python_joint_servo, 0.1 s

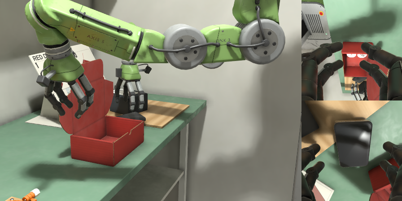R joints -5 3 46 57 133 132 -7, 549 -165 91, 1 3 -100, -80 60 1, 106, tips 18 -61 146, 18 61 147, -18 61 147, -18 -60 147. L joints 28 -12 85 37 124 164 -95, 471 309 210, 0 -31 -95, 100 0 0, 30, tips 18 23 146, 18 -23 147, -18 -23 147, -18 23 147. Torso joints 763. Base. Camera -69 1089 489, 37 -89 -27, -92 -39 1
right.servo_j([-0.082, 0.049, 0.802, 0.993, 2.316, 2.301, -0.115])
right.gripper.move(0.106)
right.move_thumb(0.018, -0.061, 0.146)
right.move_index(0.018, 0.061, 0.147)
right.move_middle(-0.018, 0.061, 0.147)
right.move_ring(-0.018, -0.060, 0.147)
left.servo_j([0.485, -0.205, 1.484, 0.654, 2.168, 2.869, -1.651])
left.gripper.move(0.030)
left.move_thumb(0.018, 0.023, 0.146)
left.move_index(0.018, -0.023, 0.147)
left.move_middle(-0.018, -0.023, 0.147)
left.move_ring(-0.018, 0.023, 0.147)
torso.move(0.763)
base.move(0.000, 0.000, 0.000)

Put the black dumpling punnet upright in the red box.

right.servo_j([-0.086, 0.049, 0.769, 1.003, 2.342, 2.261, -0.086])
right.move_thumb(0.018, -0.061, 0.147)
right.move_index(0.018, 0.061, 0.146)
right.move_middle(-0.018, 0.060, 0.147)
right.move_ring(-0.018, -0.060, 0.146)
left.move_thumb(0.018, 0.023, 0.147)
